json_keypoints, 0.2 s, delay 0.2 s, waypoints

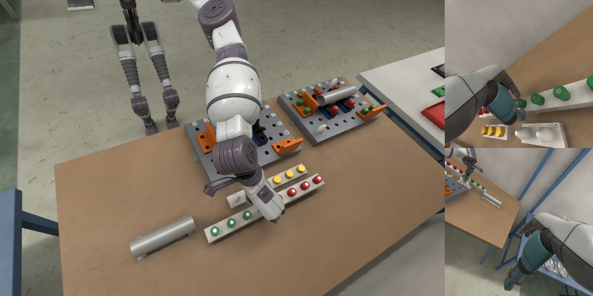R 543 -404 316, 0 0 -100, 100 0 0, 119, tips 21 -14 152, 30 130 154, 6 130 155. L 1082 189 59, -8 25 -97, -91 -42 -4, 21, tips 22 -29 153, 23 -87 155, 8 -54 93. Base. Camera 1169 -41 674, -45 27 -85, 38 92 9
{"right": {"points": [542.3, -403.9, 435.6, 473.0, -403.9, 315.5, 612.0, -403.9, 315.7], "thumb": [21.3, -13.6, 151.9], "index": [29.9, 129.6, 153.6], "middle": [5.8, 130.3, 154.5]}, "left": {"points": [1091.4, 159.8, 175.4, 1063.9, 181.0, 58.7, 1100.8, 197.9, 60.2], "thumb": [21.7, -29.4, 153.4], "index": [22.7, -86.8, 155.0], "middle": [8.2, -54.1, 93.0]}, "base": [0.0, 0.0, 0.000]}

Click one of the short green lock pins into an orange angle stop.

{"right": {"points": [542.7, -403.4, 435.7, 473.2, -403.4, 315.7, 612.2, -403.4, 315.7], "thumb": [21.2, -13.5, 151.9]}, "left": {"points": [1092.1, 160.6, 174.8, 1068.2, 183.2, 58.3, 1097.8, 197.1, 59.5], "thumb": [21.7, -34.4, 153.4], "index": [23.7, -80.8, 155.0], "middle": [8.1, -54.2, 93.3]}, "base": [0.0, -0.5, 0.000]}
